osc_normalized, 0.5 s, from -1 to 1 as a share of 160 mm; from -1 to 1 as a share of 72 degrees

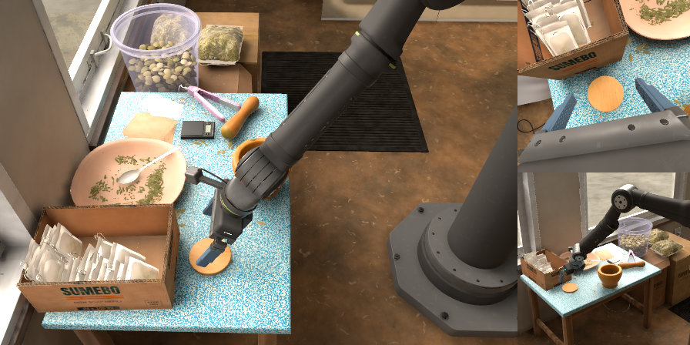R 352 696 78, 35 34 -87, 70 -71 0, 110. Camera -98 977 859, 48 -45 -75, -69 -72 0

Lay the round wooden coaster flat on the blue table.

[-0.004, 0.010, -0.054, 0.000, 0.000, 0.000, -1.00]
